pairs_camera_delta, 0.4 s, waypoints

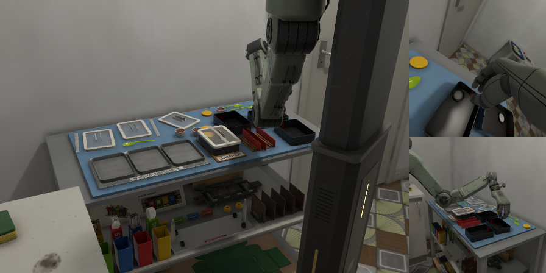R 315 -165 1804, -1 90 44, 94 -14 31, 16, tips 20 39 149, 31 73 150, 8 74 150, -14 49 80. Base. Camera 1599, 1 -89 -45

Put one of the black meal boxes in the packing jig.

position x=+32 y=+10 z=+30 rotation rx=+0.5 ry=+3.1 rz=+1.3 grip=+1 thumb thumb_x=+0 thumb_y=+0 thumb_z=+0 index index_x=+0 index_y=+0 index_z=+0 middle middle_x=+0 middle_y=+0 middle_z=+0 ring ring_x=+0 ring_y=+0 ring_z=+0
